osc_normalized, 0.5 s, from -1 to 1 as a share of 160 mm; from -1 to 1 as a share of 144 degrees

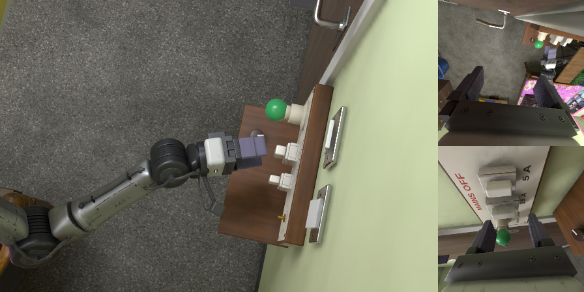R 591 -67 179, 93 34 -10, -5 -14 -99, 62. L 606 165 511, 0 0 -100, 0 -100 0, 94. Camera 570 -274 1393, -4 17 -99, 98 21 -1

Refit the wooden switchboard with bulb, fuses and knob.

[-0.069, 0.189, -0.245, -0.271, 0.100, 0.073, -0.16, -0.001, 0.000, 0.000, 0.000, 0.000, 0.000, -1.00]
